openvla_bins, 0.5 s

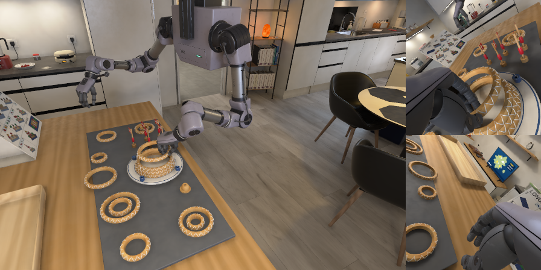R -612 -169 1306, -1 85 52, -40 48 -78, 23, tips 15 28 124, 22 66 125, 5 66 125, -11 40 66, -27 38 59. L -154 76 1045, -14 81 57, 90 35 -27, 6, tips 16 -38 123, 21 -59 125, 5 -59 125, -12 -43 56, -28 -40 51. Base. Camera 1583, 1 -85 -53

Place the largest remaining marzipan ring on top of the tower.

128 128 128 128 128 128 62 128 128 128 128 128 128 128 128 128 128 128 128 128 128 128 127 150 142 131 127 129 0 128 128 128 128 128 128 128 128 128 128 128 128 128 128 128 128 128 128
